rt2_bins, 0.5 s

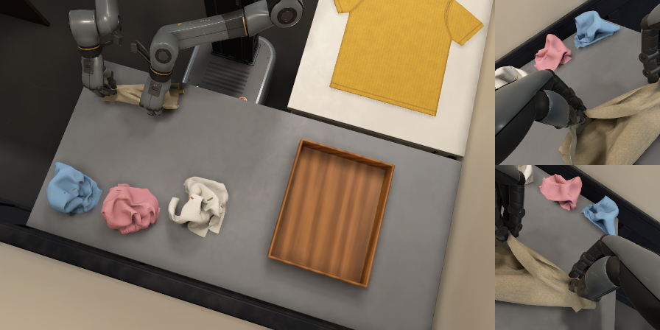R 458 -213 60, -2 17 -99, 100 0 -2, 0, tips 16 37 123, 24 52 124, 6 51 125, -13 48 121. L 469 -71 63, 0 -17 -99, -100 -1 0, 0, tips 16 -40 125, 24 -54 126, 6 -52 127, -13 -47 121. Base. Camera 783 347 1165, -19 -6 -98, -30 95 0

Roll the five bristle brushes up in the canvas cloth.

0 147 128 126 128 134 128 255 128 128 128 128 128 128 128 128 128 128 128 128 150 128 125 127 136 128 255 128 128 128 128 128 128 128 128 128 128 128 128 128 128 128
